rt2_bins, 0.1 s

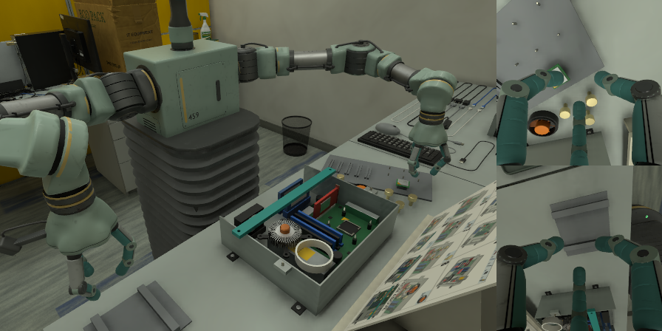R 402 -454 170, 0 -1 -100, -74 67 0, 45, tips 0 -30 147, 26 15 146, -26 15 147. L 600 396 83, 8 2 -100, 94 32 8, 44, tips 0 30 147, 26 -15 147, -26 -15 147. Base. Camera 833 -525 587, -62 59 -51, 70 72 -2

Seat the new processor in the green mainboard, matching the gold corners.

0 128 128 128 128 128 128 174 128 128 128 128 128 128 128 128 128 128 128 127 128 128 128 176 128 128 128 128 128 128 128 128 128 128 128 128
